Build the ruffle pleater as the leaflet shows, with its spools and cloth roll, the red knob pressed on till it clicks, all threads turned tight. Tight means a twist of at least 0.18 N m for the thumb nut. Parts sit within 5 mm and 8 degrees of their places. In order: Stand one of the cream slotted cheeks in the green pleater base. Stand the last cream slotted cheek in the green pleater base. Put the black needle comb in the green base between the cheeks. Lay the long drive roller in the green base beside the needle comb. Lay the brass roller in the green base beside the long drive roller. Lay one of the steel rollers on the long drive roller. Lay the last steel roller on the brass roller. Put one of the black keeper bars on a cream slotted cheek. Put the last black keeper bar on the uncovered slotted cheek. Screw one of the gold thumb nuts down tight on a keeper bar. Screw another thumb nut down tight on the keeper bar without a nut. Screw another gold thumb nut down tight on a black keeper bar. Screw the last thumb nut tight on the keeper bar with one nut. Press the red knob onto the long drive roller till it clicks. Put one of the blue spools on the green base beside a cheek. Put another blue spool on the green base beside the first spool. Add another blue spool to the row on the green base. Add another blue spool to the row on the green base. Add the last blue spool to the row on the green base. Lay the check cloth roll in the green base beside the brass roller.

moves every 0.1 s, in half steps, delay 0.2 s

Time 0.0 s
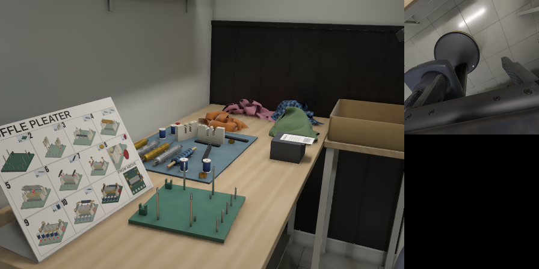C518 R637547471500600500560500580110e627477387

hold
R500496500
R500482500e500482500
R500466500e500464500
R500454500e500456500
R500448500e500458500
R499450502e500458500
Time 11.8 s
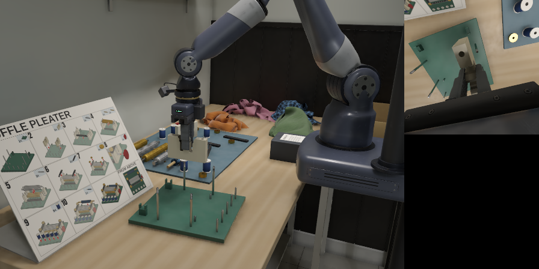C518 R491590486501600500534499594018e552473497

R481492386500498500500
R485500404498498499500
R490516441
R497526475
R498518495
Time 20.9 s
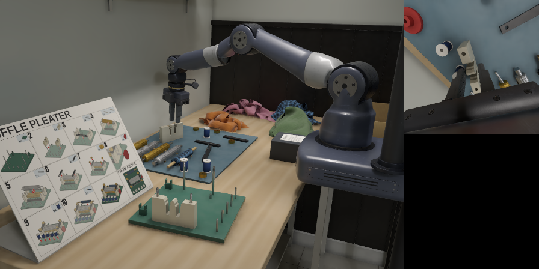C518 R473608618494600505572508431026e539521565

hold
hold
R502512501
R501526503
R502538501
R502542501
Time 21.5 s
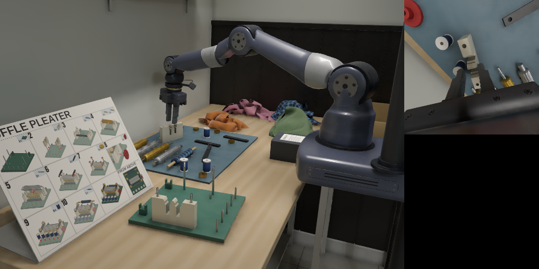C518 R471610618493600505572508431026e538523565

R501534498
R501524498
R501510498
hold
R502498501
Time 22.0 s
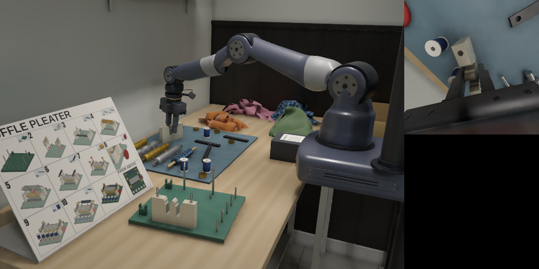C518 R471619618493600505572508431026e537529566

R502498501500500500492
hold
R503498499500500500492
R503500499500500500492
hold
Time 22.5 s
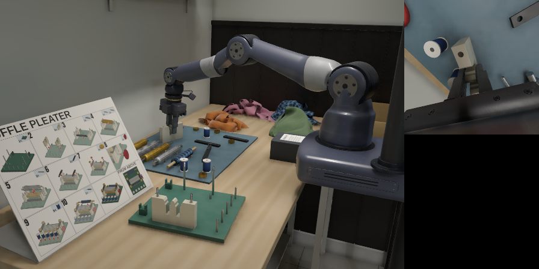C518 R471619618494600505572508431019e537529566

R500500500502500501492
hold
hold
R500482500
R502464494
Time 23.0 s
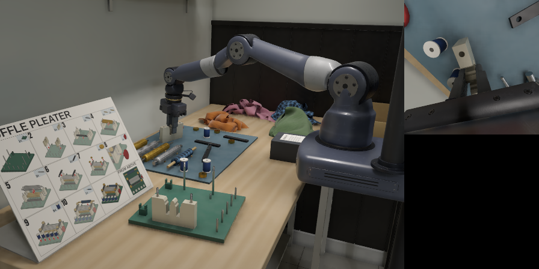C518 R472619618494600505572508431018e537529566

R507444475500494500500
R515436450500484500500
R520442420498464499500
R527458395499446497500
R530470381499440497500
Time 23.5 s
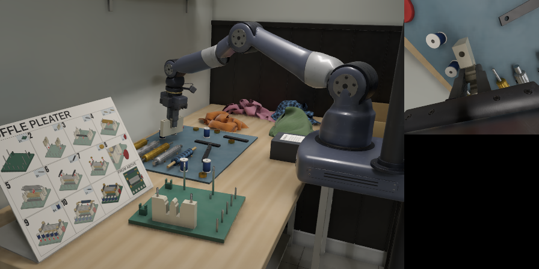C518 R473608610493600505578509438018e540510560

R531474377499440497500
R532478375500442496500
R531478377500442496500
R531478379499442497500
R531476379499442497500
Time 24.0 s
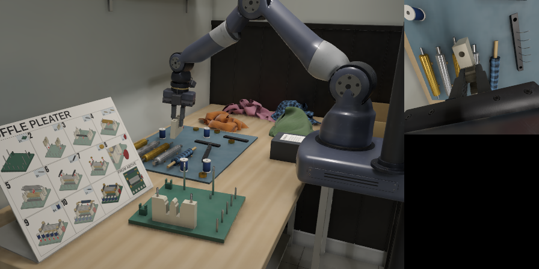C518 R481601577494600501599506490018e545488543

R531476377500444496500
R531478377500442496500
R531478379499442497500
R531476379499442497500
R531476377501442498500
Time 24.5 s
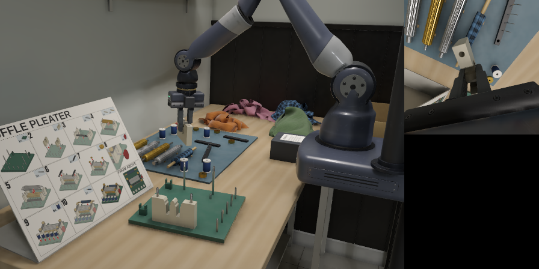C518 R489595544497600499590503543018e551476525

R531478377501442496500
R530480381501440496500
R529482385501440498500
R527488401501450498500
R521496422501464498500
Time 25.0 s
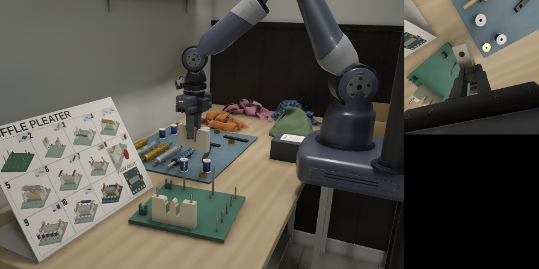C518 R498589511500600499553501585018e558469509

R511514453500480500500
R503524482
R501518496
R502504501
hold
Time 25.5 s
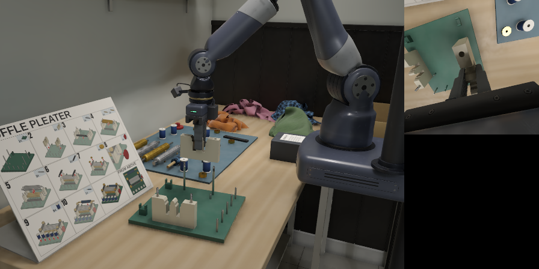C518 R501592496500600500532500595018e557469503

hold
hold
hold
R501498503
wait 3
R501500503498500499500
R500504504
R500506504
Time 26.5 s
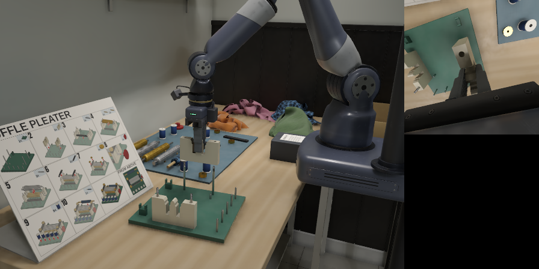C518 R501593496500600500532500595018e556470503

R501506503
R502506501
R502508501
R502514501
R502520501
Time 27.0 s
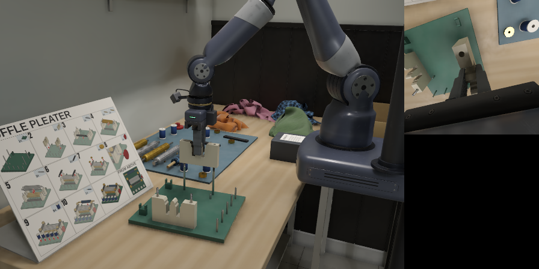C518 R501596496501600499532500595018e554471503

R502524501
R504526501
R504530501
R502534501
R502534501
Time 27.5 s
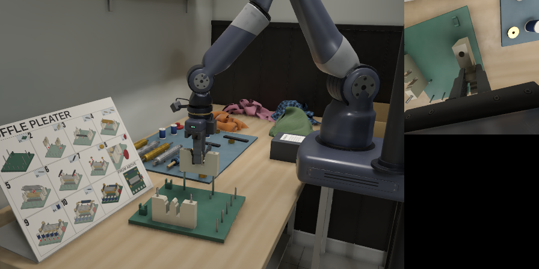C518 R501603496501600499532500595018e549475503

R502532501
R502532501
R501530503
R501524503
R502520501
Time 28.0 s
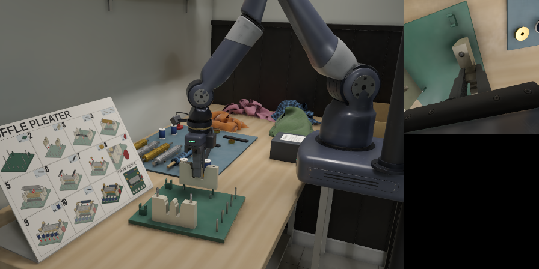C518 R501614496501600499532500595018e543481502

R502514501
R502506501
R502500501
hold
hold
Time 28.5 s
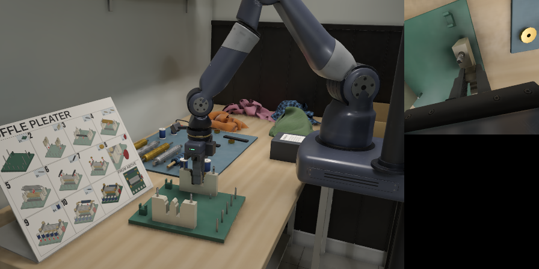C518 R501617496501600499532500595018e541483502

R502500501500500500510
hold
hold
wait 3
R501480503
R503460503
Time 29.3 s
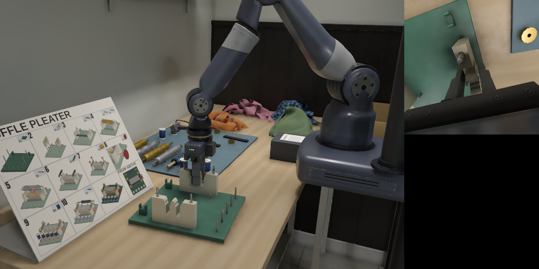C518 R501618496501600499532500595028e540484502

R505438510
R504422519500504500503
R505428538500518500500
R507446560500538500500
R509474585500554500500
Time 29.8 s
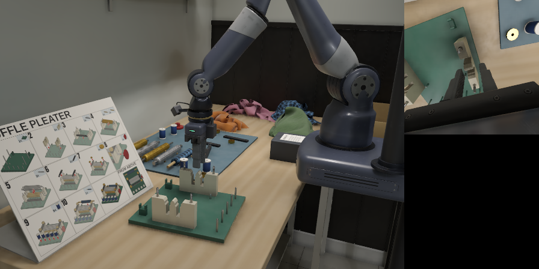C518 R501601501500600499538500592031e551473505

R509498602500566500500
R509516612501570498500
R511522618501572498500
R510522619502572501500
R510522619502572501500
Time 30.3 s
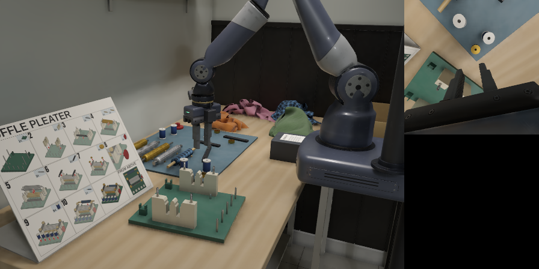C518 R503601529501600499584500554031e552473520

R509522612502570501500
R509524602502568501500
R508524586502556501500
R505524570502540501500
R503528542500520500500
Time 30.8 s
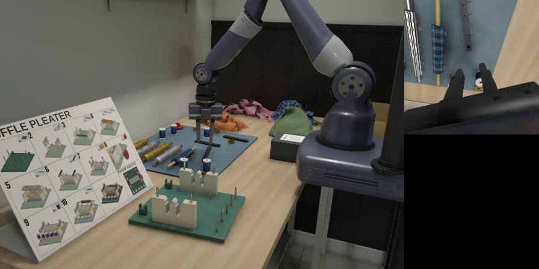C518 R505608558500600499600500493031e550479537

R503530520500506500500
R502520507
hold
hold
hold
